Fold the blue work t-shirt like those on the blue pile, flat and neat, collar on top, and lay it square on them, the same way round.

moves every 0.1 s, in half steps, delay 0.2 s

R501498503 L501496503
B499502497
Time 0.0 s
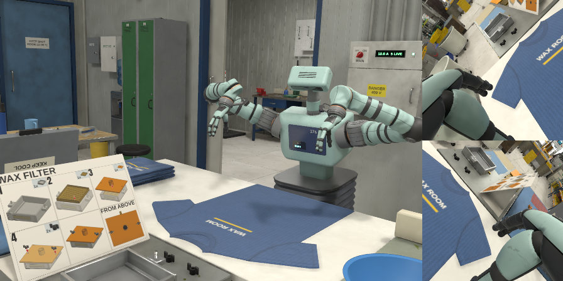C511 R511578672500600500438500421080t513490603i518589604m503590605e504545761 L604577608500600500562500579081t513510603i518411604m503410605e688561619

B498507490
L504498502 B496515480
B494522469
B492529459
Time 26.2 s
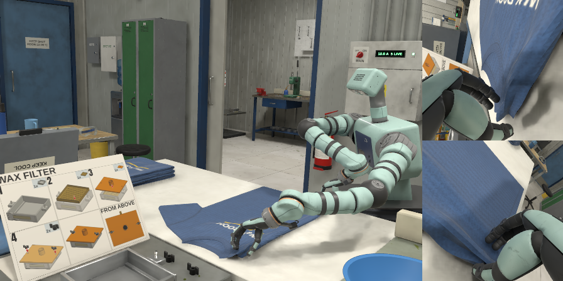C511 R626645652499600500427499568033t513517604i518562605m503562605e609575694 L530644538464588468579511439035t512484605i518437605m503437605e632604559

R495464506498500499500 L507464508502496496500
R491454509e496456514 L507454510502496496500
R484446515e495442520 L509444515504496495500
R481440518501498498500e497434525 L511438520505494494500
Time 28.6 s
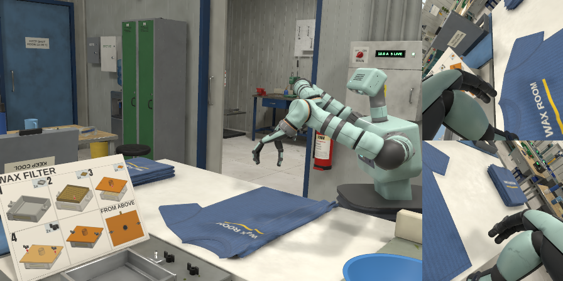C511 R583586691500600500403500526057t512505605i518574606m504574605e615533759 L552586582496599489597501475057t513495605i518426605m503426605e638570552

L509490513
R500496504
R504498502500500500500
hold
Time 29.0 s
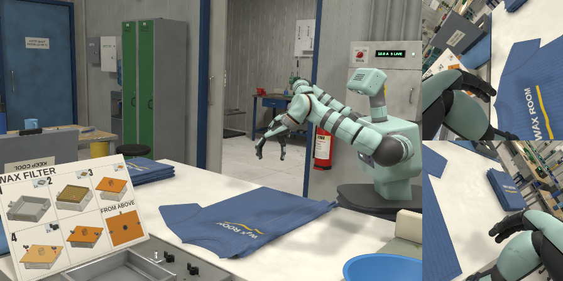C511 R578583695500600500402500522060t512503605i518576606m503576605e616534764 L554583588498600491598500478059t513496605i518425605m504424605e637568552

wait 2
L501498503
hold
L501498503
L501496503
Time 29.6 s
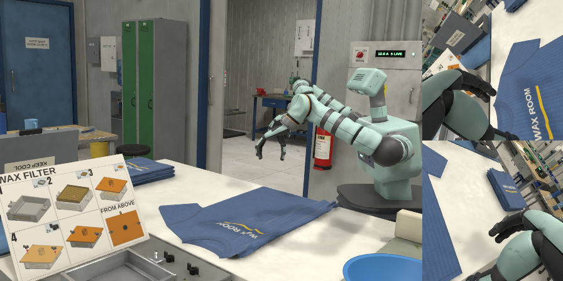C511 R578584695500600500402500522060t512503605i518576606m503576605e616534764 L554583588499600492598500478059t513497605i518425605m504424605e637568552

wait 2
B500499501
B500496506
B500492512
B501487518
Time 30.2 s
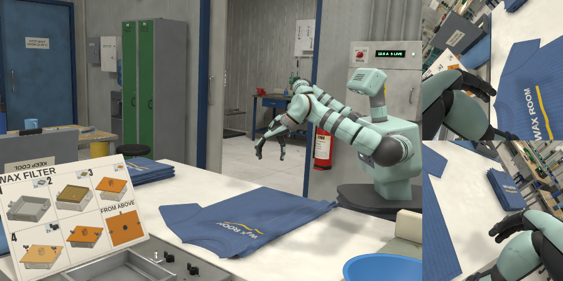C511 R578584695500600500402500522060t512503605i518576606m503576605e616534764 L554583588499600492598500478059t513497605i518425605m504424605e637568553

B501483524
B501479530
L503496503 B502475536
B502471542
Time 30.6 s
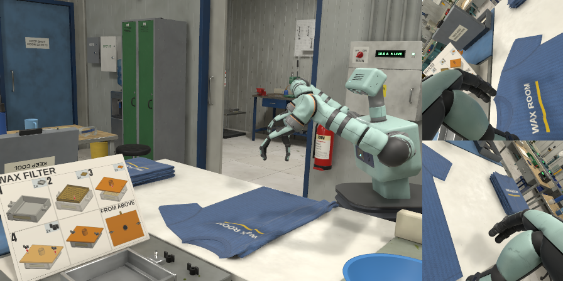C511 R577584694500600500401500517060t512503605i518576606m503576605e612534765 L559583586499600492599500483059t513497605i518425605m504424605e643568555

B502467547
B503463552
B504460557
B504457562
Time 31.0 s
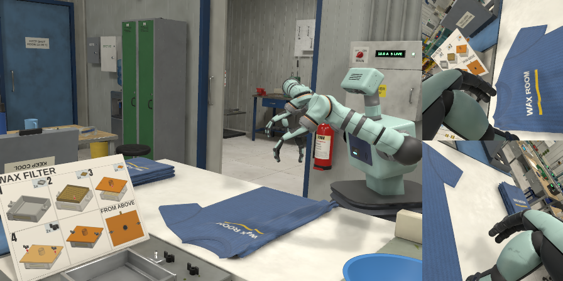C511 R575584691500600500400500504060t512503605i518576606m503576605e600534766 L570583581500600492600500496059t513497605i518425605m504424605e658568562

B504454565
B505452569
B505450573
B505448575
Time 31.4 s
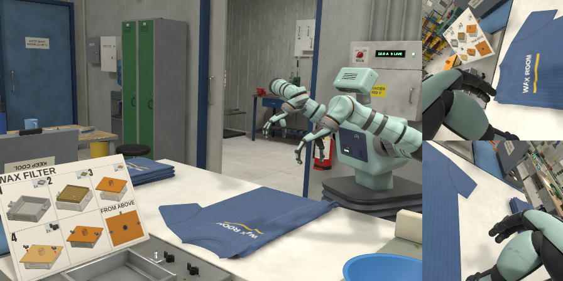C511 R571584687500600500401500483060t512503605i518576606m503576605e578534764 L590583578502600492599500517059t513497605i518425605m504424605e682568579

B506445578
B506444580
B506443581
R499498502 B506442583
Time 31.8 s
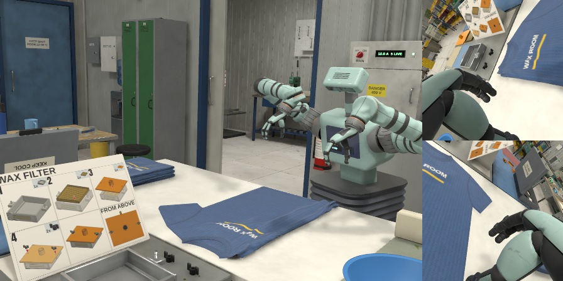C511 R570583681500600500407500463060t512503605i518576606m503576605e562534759 L610583579503600492593500537059t513497605i518425605m504424605e698568596

B507442584
B507442584
B506442583
B506442583
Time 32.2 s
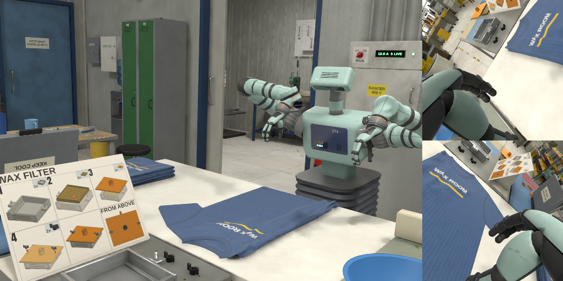C511 R568583673500600500421500438060t512503605i518576606m503576605e537534743 L636583587505600493579500562059t513497605i518425605m504424605e717568632

B506443581
B506444580
B506446578
B506448575
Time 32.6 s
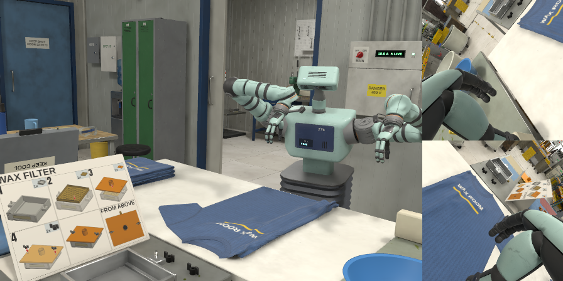C511 R569583667500600500437500422060t512503605i518576606m503576605e524534731 L655583598507600495563500578059t513497605i518425605m504424605e723568656

B505450571
B505452568
B505455565
B504458561
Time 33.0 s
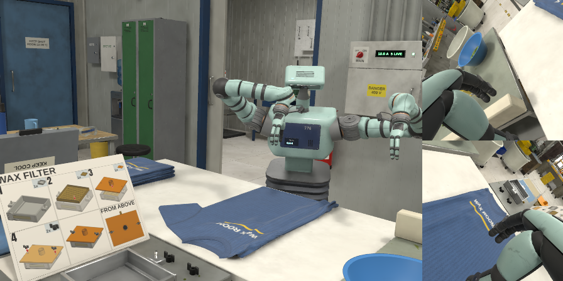C511 R571584660500600500457500410060t512503605i518576606m503576605e513534713 L670583613508600497543500590059t513497605i518425605m504424605e723568685

B503461556
B503464552
B503468547
B502471541
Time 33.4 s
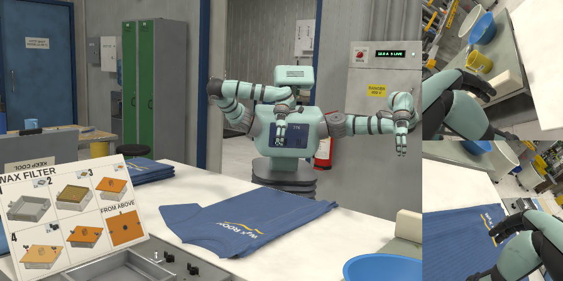C511 R574584656500600500474500403060t512503605i518576606m503576605e507534696 L680583628508600498525500597059t513497605i518425605m504424605e719568709

B501475535
B501480529
B501484523
B501488518
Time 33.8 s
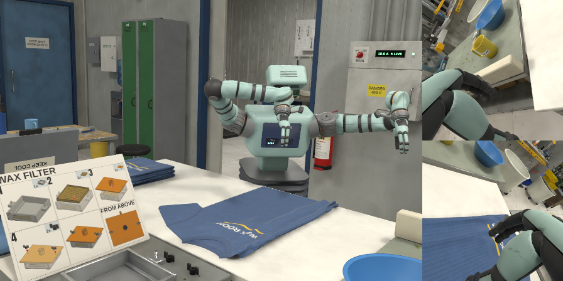C511 R576584653500600500487500401060t512503605i518576606m503576605e505534684 L686583639509600499513500599059t513497605i518425605m504424605e713568724

B500492512
hold
hold
hold
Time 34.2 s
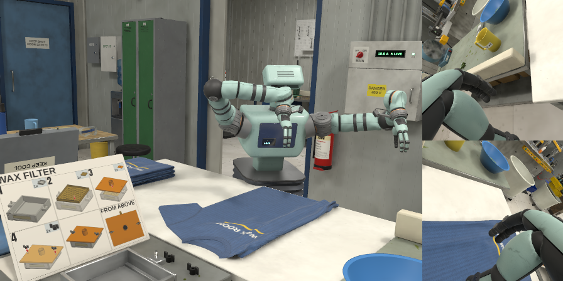C511 R578584652500600500493500400060t512503605i518576606m503576605e505534679 L688583644509600500507500600059t513497605i518425605m504424605e710568731

hold
hold
hold
hold
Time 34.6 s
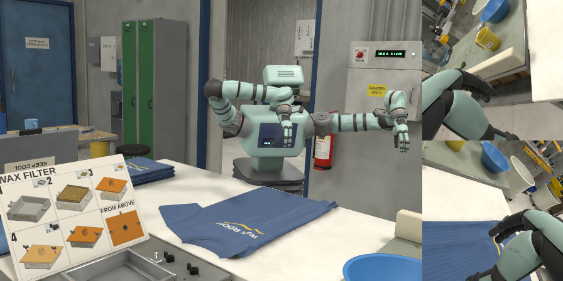C511 R578584652500600500493500400060t512503605i518576606m503576605e505534679 L688583644509600500507500600059t513497605i518425605m504424605e710568731

hold
hold
hold
R501502503503498497500
R506508505507496494500
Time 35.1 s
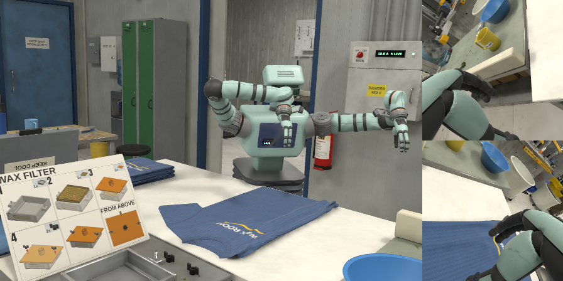C511 R578584652500600500493500400060t512503605i518576606m503576605e505534679 L688583644509600500507500600059t513497605i518425605m504424605e710568731

R512514508514494489500e498518490
R519522511521492483500e493520490
R528528515528490478500e491530485
R536528519534490469500e490538482
